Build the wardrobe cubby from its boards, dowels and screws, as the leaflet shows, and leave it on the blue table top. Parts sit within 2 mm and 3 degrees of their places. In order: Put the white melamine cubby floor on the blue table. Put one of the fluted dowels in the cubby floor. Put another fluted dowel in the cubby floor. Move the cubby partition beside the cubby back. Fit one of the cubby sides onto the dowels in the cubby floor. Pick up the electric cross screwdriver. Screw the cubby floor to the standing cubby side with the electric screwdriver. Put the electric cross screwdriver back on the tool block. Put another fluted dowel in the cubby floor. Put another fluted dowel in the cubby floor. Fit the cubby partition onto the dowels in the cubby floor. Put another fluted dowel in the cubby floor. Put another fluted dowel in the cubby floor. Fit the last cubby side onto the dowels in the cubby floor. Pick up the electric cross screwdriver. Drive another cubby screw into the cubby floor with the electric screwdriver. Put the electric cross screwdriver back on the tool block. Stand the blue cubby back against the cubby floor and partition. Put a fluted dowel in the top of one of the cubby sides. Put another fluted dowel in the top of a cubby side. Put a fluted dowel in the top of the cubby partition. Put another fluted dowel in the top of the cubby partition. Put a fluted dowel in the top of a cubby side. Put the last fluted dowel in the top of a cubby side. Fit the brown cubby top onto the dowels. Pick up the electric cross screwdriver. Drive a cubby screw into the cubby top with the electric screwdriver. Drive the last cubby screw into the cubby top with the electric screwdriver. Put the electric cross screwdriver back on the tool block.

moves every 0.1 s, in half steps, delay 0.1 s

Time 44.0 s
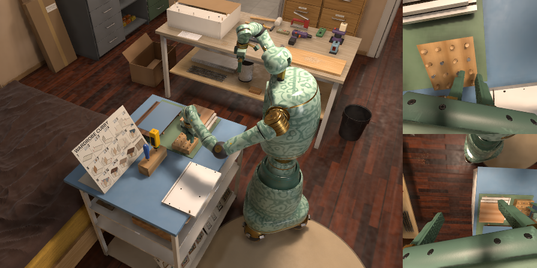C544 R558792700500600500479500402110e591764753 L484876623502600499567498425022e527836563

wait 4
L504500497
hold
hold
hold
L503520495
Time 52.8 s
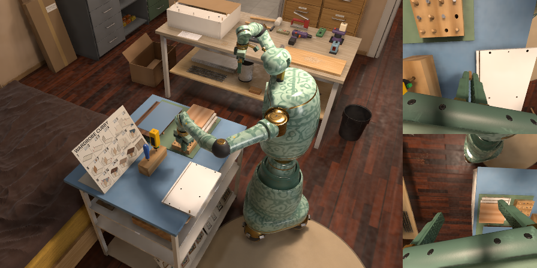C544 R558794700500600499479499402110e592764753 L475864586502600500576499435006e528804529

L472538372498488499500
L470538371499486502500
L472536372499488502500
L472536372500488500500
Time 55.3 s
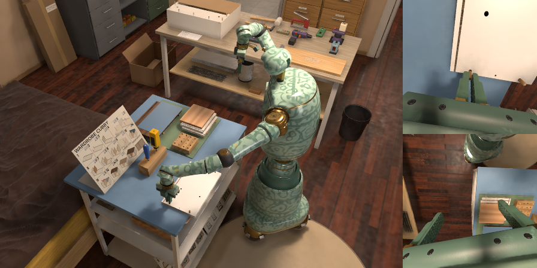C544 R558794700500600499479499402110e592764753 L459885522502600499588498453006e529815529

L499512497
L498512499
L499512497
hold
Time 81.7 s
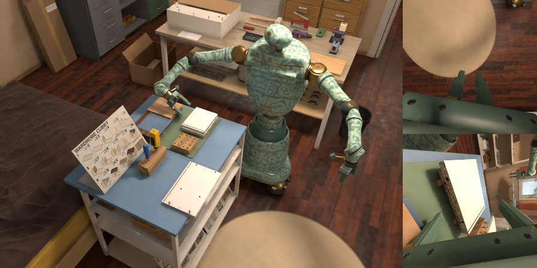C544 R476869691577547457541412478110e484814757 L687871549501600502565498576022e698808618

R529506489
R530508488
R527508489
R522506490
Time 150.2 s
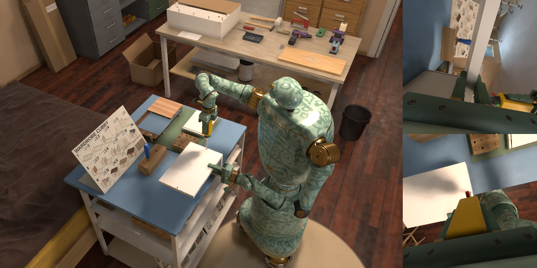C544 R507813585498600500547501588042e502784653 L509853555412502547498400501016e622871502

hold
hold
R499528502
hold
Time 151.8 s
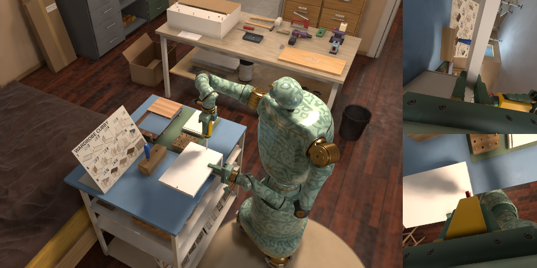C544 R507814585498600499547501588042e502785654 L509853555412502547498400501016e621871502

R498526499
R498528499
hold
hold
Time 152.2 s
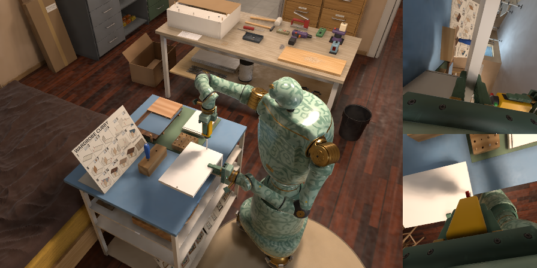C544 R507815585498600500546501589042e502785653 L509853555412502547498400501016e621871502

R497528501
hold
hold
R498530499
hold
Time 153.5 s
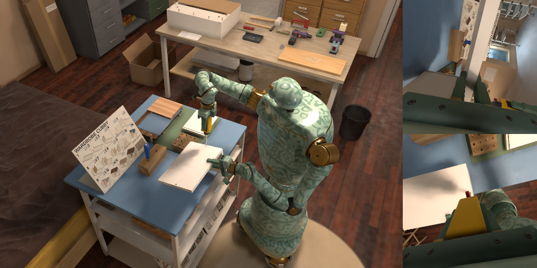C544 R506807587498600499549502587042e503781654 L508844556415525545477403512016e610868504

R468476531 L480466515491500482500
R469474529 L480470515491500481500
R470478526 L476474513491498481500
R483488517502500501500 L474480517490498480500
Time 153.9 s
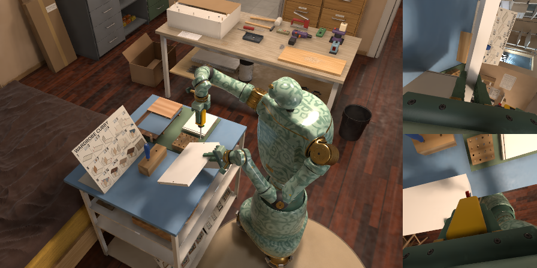C544 R497801594498600499548502587042e507777661 L503836558424551540455414523016e589856508

L480484515488500479500
L512486497488500474500
L550488479486500469500
L580488462482500467500
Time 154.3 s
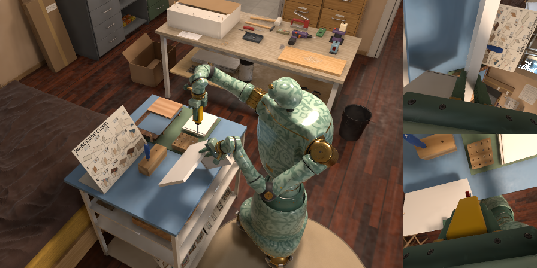C544 R495800596498600500548501587042e507776661 L501834559437570534438429532016e579846510

L595488454480500468500e487434419
L592490450481492469500e494398385
L579492453486482469500e501384394
L548496463491470476500e502406435
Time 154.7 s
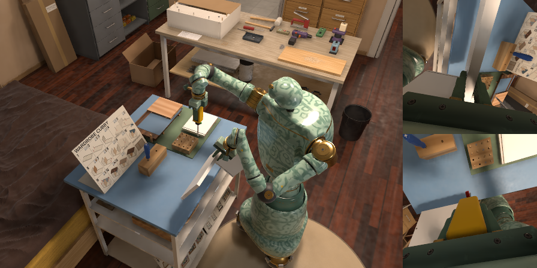C544 R496800596498600500548501587042e507776661 L520832549461590519419457539016e575828494

L518496475498458486500e500430467
L501498483501452489500e497442483
L499498484501454489500e494442489
L499498484500454491500e495442491
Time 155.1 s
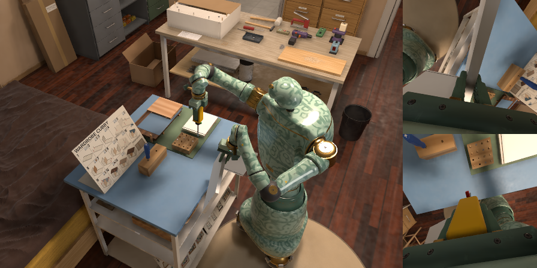C544 R496800596498600500548501587042e507776661 L526831543472596505405472512016e574812485

L499496484500454491500e498444495
L501496485502454490500e498448499
L500496487504454491500e498452499
L499496488504454491500e501456498
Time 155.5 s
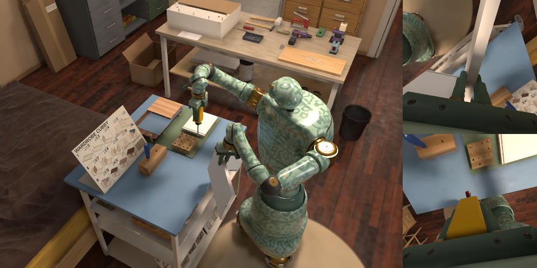C544 R496800596498600500548501587042e507776661 L525832539481598496405480476016e573801484

L499496488506454492500e500462500
L498496490508454493500e504466497
L499496488510454493500e504468497
L499496488508454493500e505468498
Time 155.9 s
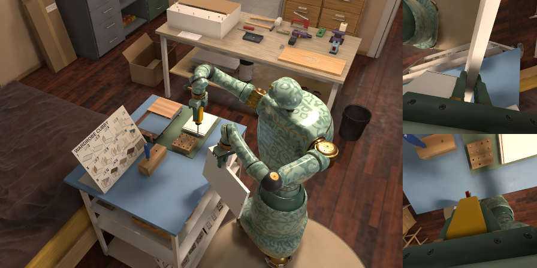C544 R496800596498600500548501587042e507776661 L524832536490599494420488441016e573795484

L500496491509454491500e504470500
L498494490510454493500e506472496
L498496490511454494500e509480491
L498496490512454497500e506488492
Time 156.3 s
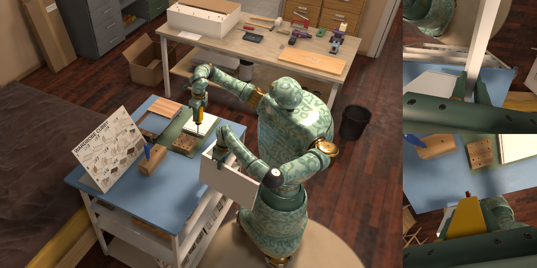C544 R496800596498600500548501587042e507776661 L524832534498600497448496415016e574790484

L497494492512454499500e510494487
L497494492512454499500
L495494491514454498500
L495494491513454500500
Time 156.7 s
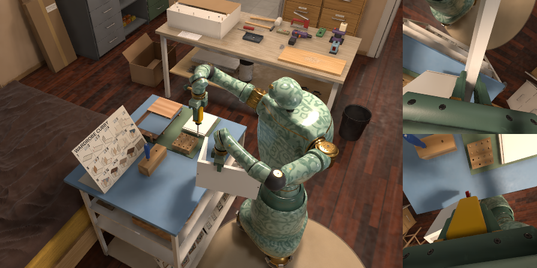C544 R496800596498600500548501587042e507776661 L522832531500600505489505401016e576789481

L495494491513454500500
L495494491513454501500
L495494491514454504500
L495494491514454504500
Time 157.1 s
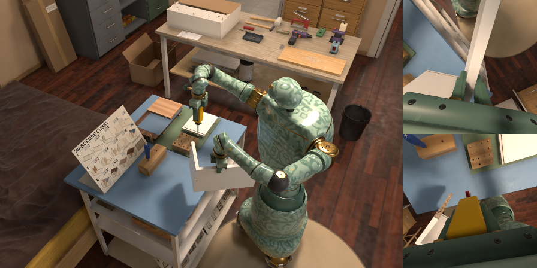C544 R496800596498600500548501587042e507776661 L520832529496599512522513403016e578788478

L494494489513454506500
L494492489512454508500
L494492489512456508500
L493494490512456508500
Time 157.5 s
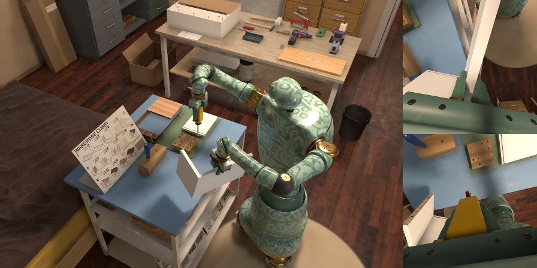C544 R496800596498600500548501587042e507776661 L518832527486598516556521420016e582787473

L493496490513456510500e517504482
L491510491515458516500e523524473
L487532494518466522500e528540469
L485562499524480529500e533570467
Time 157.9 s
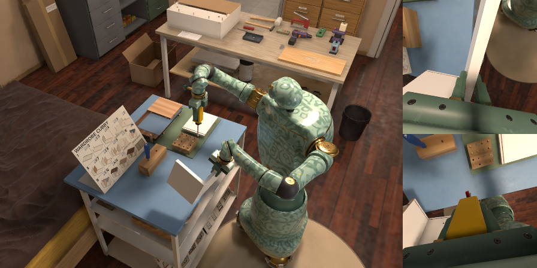C544 R496800596498600500548501587042e507776661 L516833524472595516579532448016e586789469

L483586508525494536500e542602467
L484598510523502540500e546616477
L487596509522502539500e552618489
R504498502 L492580507521502536500e554606497
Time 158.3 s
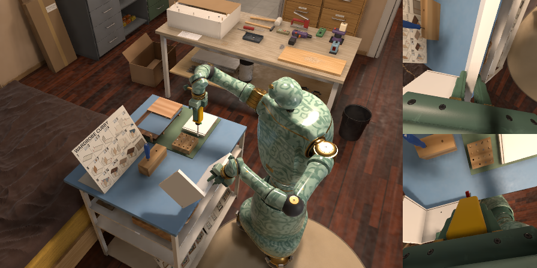C544 R496800596498600500548501587042e507776661 L511852525446580528571561463016e595811463

L497562507521502536500e556592504
L497548507519502535500e553578509
L497542505518502533500e545568517
L492540507517502534500e540564523
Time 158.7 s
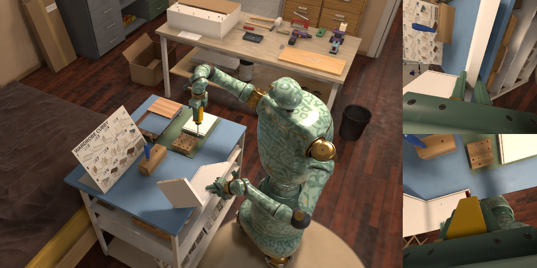C544 R496800596498600500548501587042e507776661 L508869527426555539549583475016e609837465

L488542507517500534500e533564533
L485546513516502532500e521562541
L482546516516502532500e509556546
L480540515514500531500
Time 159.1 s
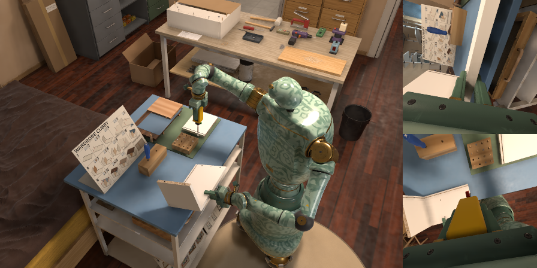C544 R496800596498600500548501587042e507776661 L505880529416531545527595486016e614851474

L482534514512500526500
L485528513510500520500
L485524513509500519500
L485522513509500519500
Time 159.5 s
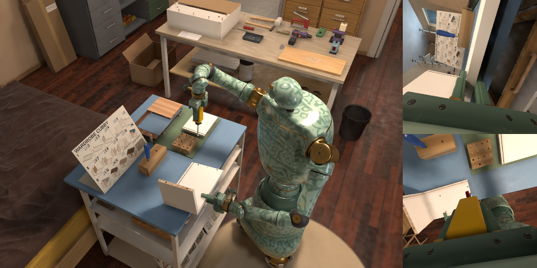C544 R496800596498600500548501587042e507776661 L501887531413514546513599494016e612856480

L486522511508500517500e481518540
L490516507506500511500e488514530
L498510504e496508514
hold
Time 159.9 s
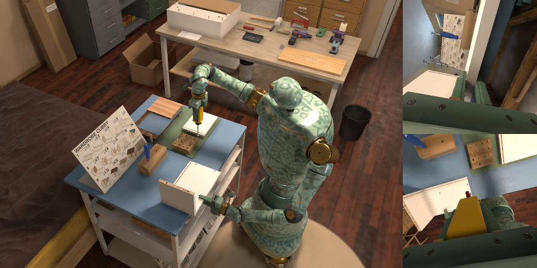C544 R496800596498600500548501587042e507776661 L498892533412503547503600500016e607859488

hold
hold
hold
R459516507 L500494500498500510500
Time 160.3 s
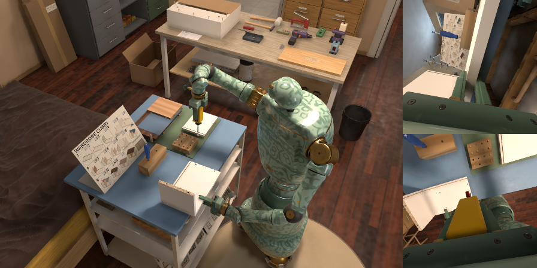C544 R496800596498600500548501587042e507776661 L498893533412503547504600500016e608859488

R421532514 L499496502497498512518
R441526512 L499498502498498510500
R482508505 L499500502499500506500
R497502501
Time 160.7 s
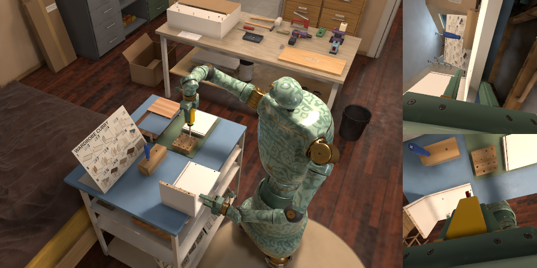C544 R485805598498600499549501587042e507778661 L498892533411499546499600499034e608860489

R493504501 L502504501
R455524507500498500500 L517504492
R414546515 L534504483
R396554520 L541504477
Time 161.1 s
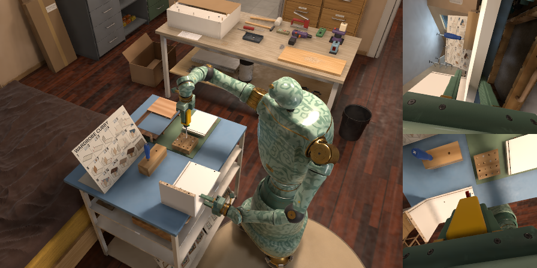C544 R477808599499600499548501588042e507779661 L501892532411499546498600499034e609860489

R391554520 L542500476
R391554520500498504500 L547486476
R394556519 L545472470499500502500
R394556519 L532466446
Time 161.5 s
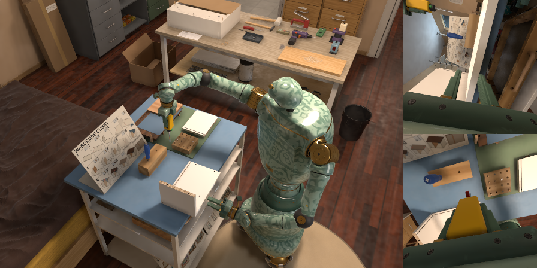C544 R453821603498600499547502588042e503784656 L510889526411499546498600499034e619860482

R401558518499498502500 L519468423
R433560511 L508470411
R469554505 L504470407
R489532504 L505470405500502500500
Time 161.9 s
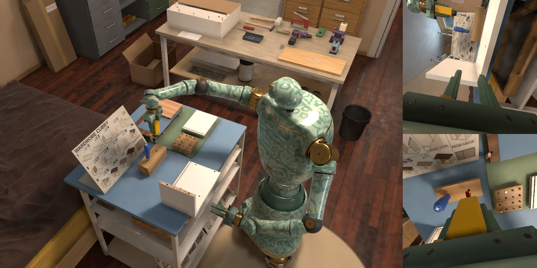C544 R435834606498600499547502588042e499789643 L513882509411499546498600499034e625852471

L504474411
L501484445
hold
L500500500
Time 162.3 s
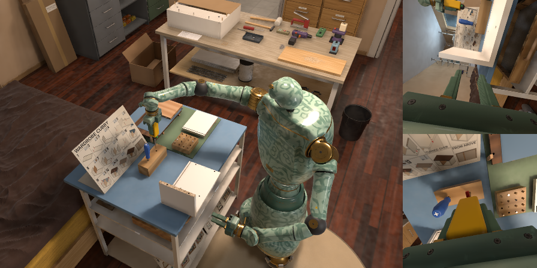C544 R434837607498600499546502589042e498791643 L514877494411499546498600499034e624843463

hold
R503498499
R503498493503500499500
R503498488504498500500
R502498490504498500500
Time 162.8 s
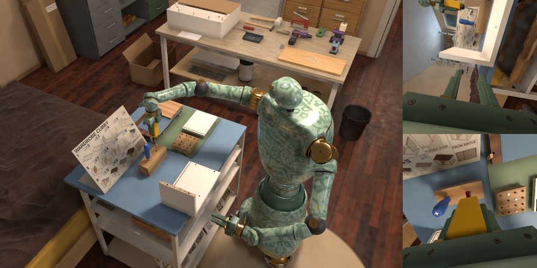C544 R434836606498600500546501589042e498791642 L514877494411499546498600499034e624843463

hold
R502498501
hold
hold
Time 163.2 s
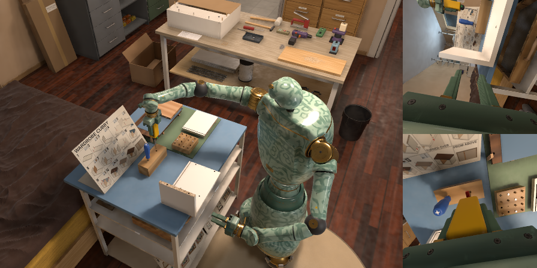C544 R434836605498600501546500589042e498790640 L514877494411499546498600499034e624843463

hold
R502508501
R502516501
R502518501
R502514501
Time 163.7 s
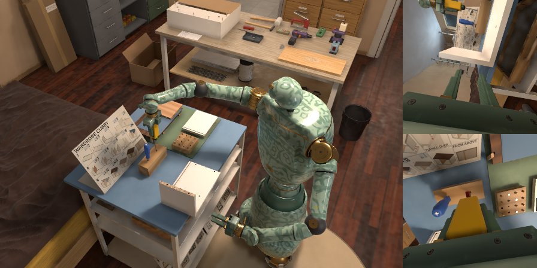C544 R434838605498600501546500589042e498791640 L514877494411499546498600499034e624843463

R503512499
R503512499
hold
hold
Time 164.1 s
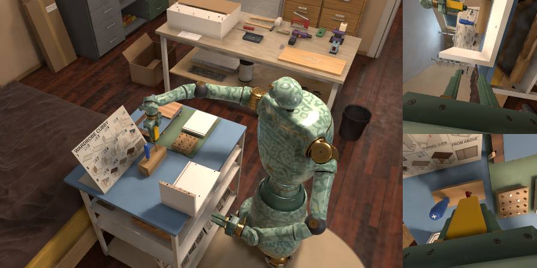C544 R434842605498600501546500589042e498793640 L514877494411499546498600499034e624843463

hold
hold
R502514501
R502530501
R502536501
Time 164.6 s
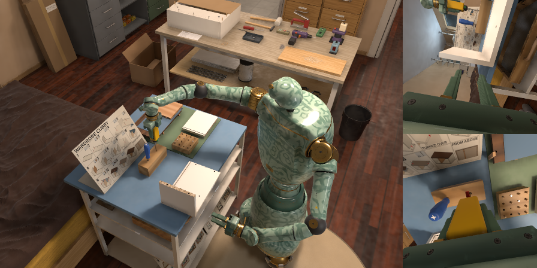C544 R434843605498600501546500589042e498794640 L514877494411499546498600499034e624843463

R502534501
R502532501
R502532501
R502526501
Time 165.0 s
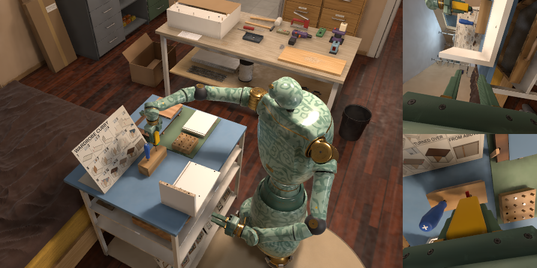C544 R434851605498600501546500589042e498798641 L514877494411499546498600499034e624843463

R502520501499500502520
R502510501
hold
hold
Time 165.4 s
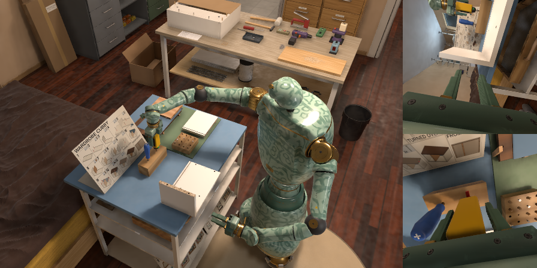C544 R434855605497600501546500589062e498800641 L514877494411499546498600499034e624843463

hold
hold
R502470501
R500438500501500498500
R500426500
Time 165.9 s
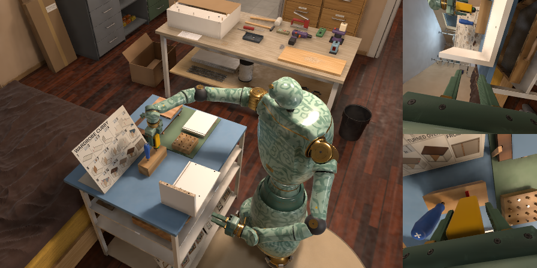C544 R434853605498600501546500589062e498799642 L514877494411499546498600499034e624843463

R503428499
R500430500
R506432505
R538448522
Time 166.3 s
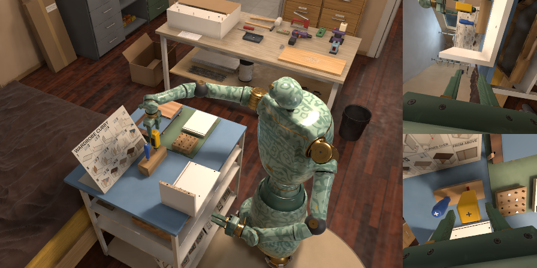C544 R434834605498600501546500589062e498788640 L514877494411499546498600499034e624843463

R573468543499502497500
R594488559497504496500
R603504564497504496460
R595526556497502496500
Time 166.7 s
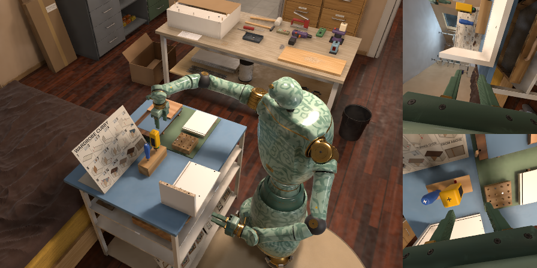C544 R448828613498600500547500588062e504787658 L514877494411499546498600499034e624843463

R581548544497500496500
R553564529497500496500
R527572517
R513574506
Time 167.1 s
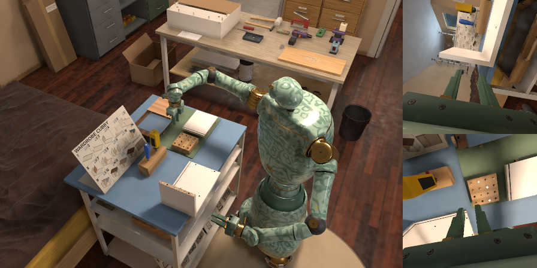C544 R465836623499600499548502588022e513793676 L514877494411499546498600499034e624843463

R505574503
R504574502
R502574501
R502574501
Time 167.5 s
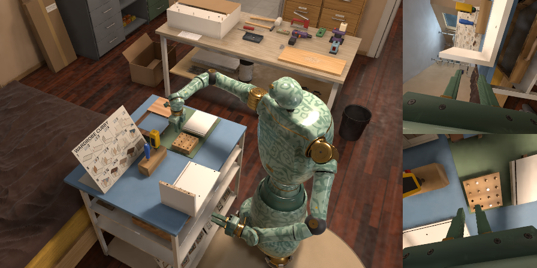C544 R466855623500600499548501588022e514799678 L514877494411499546498600499034e624843463

R502574501
R502574501
R502568501
R502542501
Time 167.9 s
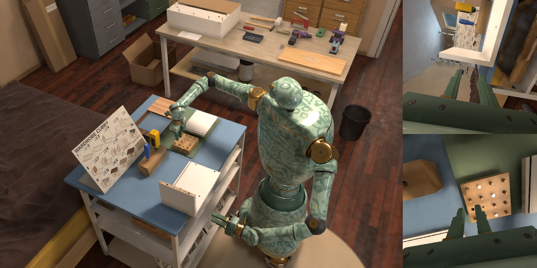C544 R466869623500600499548501588022e514802677 L514877494411499546498600499034e624843463

hold
hold
hold
hold
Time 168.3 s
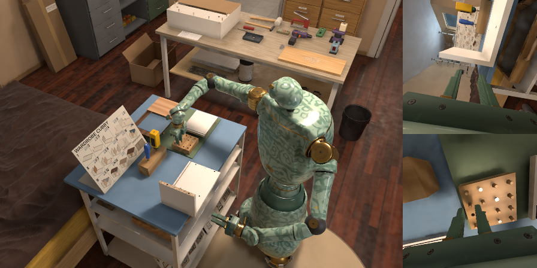C544 R466874624500600499548501588022e514804676 L514877494411499546498600499034e624843463

R500502500
R498502499
hold
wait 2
R501518503
